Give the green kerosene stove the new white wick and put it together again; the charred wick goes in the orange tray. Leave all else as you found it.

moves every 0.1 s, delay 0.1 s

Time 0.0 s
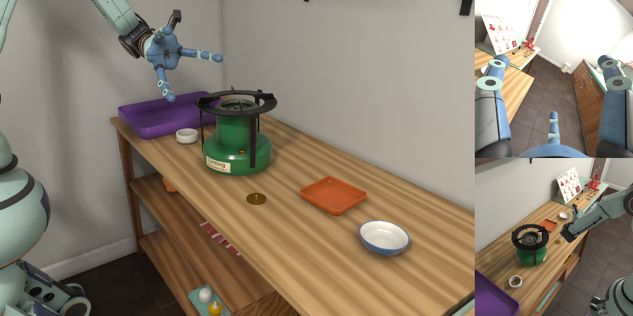C527 R470549460559507419419498441142t500418647i571541647m429541647e392477475

hold
R500496500
R501488501e500489500
R501481501e503479503
R502481501e506475505
R502490501500500500500e506482505
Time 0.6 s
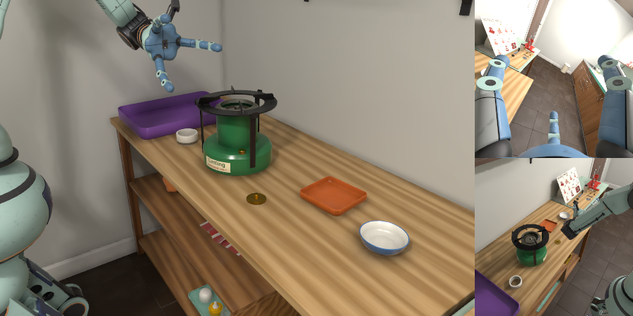C527 R470542460559507419419499441142t500418647i571541647m429541647e391472475

Re504492503
R497501498
hold
R499499499500500500500
R501499501
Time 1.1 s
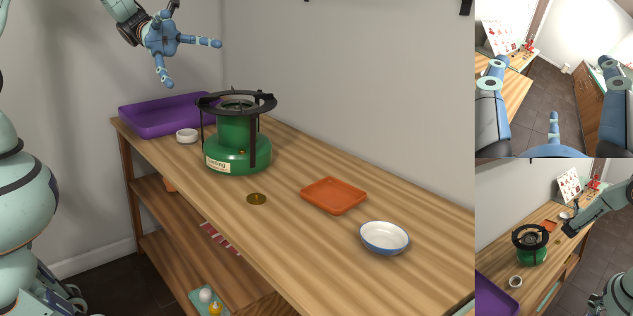C527 R470541460559507419419499441142t500418647i571541647m429541647e393467477

hold
B507497500
B520492500
B534486500
B545481500
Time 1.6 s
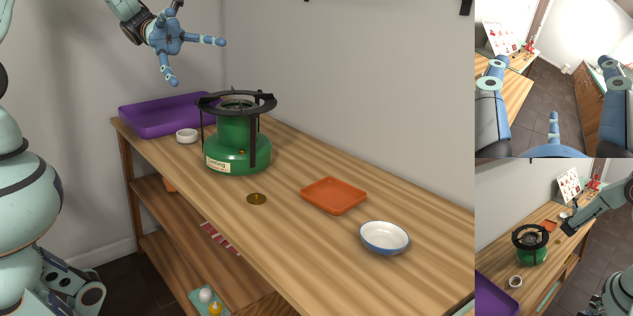C527 R475540461559507420419499441142t500418647i571541647m429541647e397467477

B551478500
B551478501
B546480501
B536484500
B522490500
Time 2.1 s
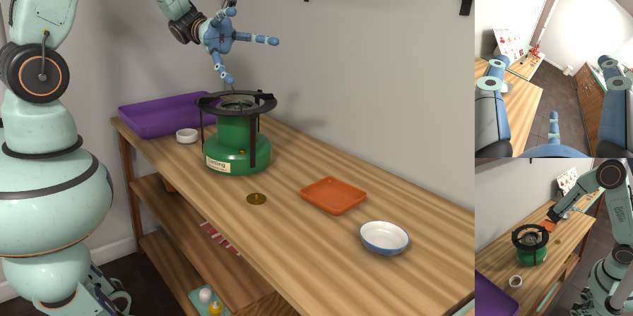C527 R505541466559507420419498441142t500418647i571541647m429541647e425467482

hold
hold
hold
hold
hold
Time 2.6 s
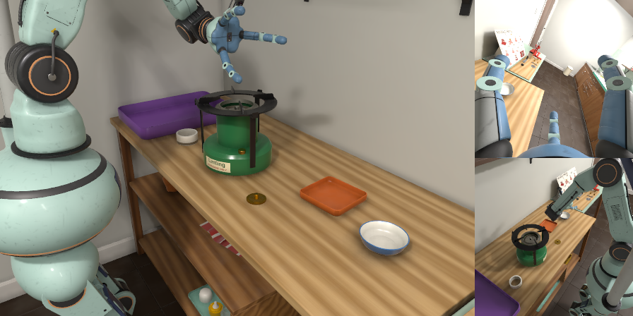C527 R507540466559507419419498441142t500418647i571541647m429541647e431467483

hold
hold
hold
hold
R499501499501501500500t500501500i499500500m501500500
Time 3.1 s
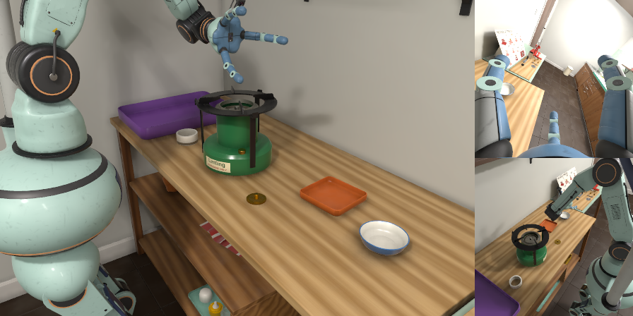C527 R508541467559507420419498441142t500418647i571541647m429541647e431467483

R493504492504506498500t500504501i495497502m505497502
R485507485507512496500t500513504i484491505m516491505
R480509481509517495500t500504500i497498500m503498500
R476510480511520494500t500507499i495497498m505497498
R473512482511522493500t500502499i504502498m496502498
